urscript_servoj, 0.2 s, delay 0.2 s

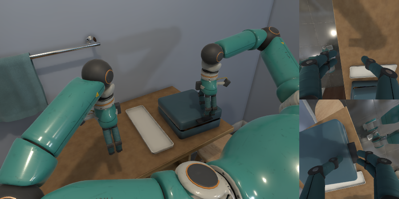R joints 147 67 -80 127 118 -89 -63, 377 -97 126, 2 -2 -100, -90 43 -2, 33, tips 0 -24 146, 12 27 147, -12 27 147. L joints 122 103 -53 125 -63 104 46, 401 298 170, 8 -2 -100, 98 -19 9, 60, tips 0 39 146, 12 -37 147, -12 -38 147. Torso joints 266. Camera -40 427 593, 71 -45 -54, -56 -83 -5
servoj([2.5597, 1.1701, -1.3964, 2.2126, 2.0573, -1.5533, -1.1074]) # right
rq_move(187) # right
set_thumb([0.000, -0.024, 0.146]) # right
set_index([0.012, 0.027, 0.147]) # right
set_middle([-0.012, 0.027, 0.147]) # right
servoj([2.1360, 1.7891, -0.9210, 2.1734, -1.0933, 1.8098, 0.8054]) # left
rq_move(134) # left
set_thumb([0.000, 0.039, 0.146]) # left
set_index([0.012, -0.037, 0.147]) # left
set_middle([-0.012, -0.038, 0.147]) # left
set_torso([0.266])

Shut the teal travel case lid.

servoj([2.5282, 1.1764, -1.3890, 2.1651, 2.0786, -1.5586, -1.1937]) # right
rq_move(219) # right
set_thumb([0.000, -0.016, 0.145]) # right
set_index([0.012, 0.019, 0.147]) # right
set_middle([-0.012, 0.017, 0.147]) # right
servoj([2.1369, 1.7891, -0.9204, 2.1726, -1.0924, 1.8113, 0.8052]) # left
set_index([0.012, -0.038, 0.147]) # left
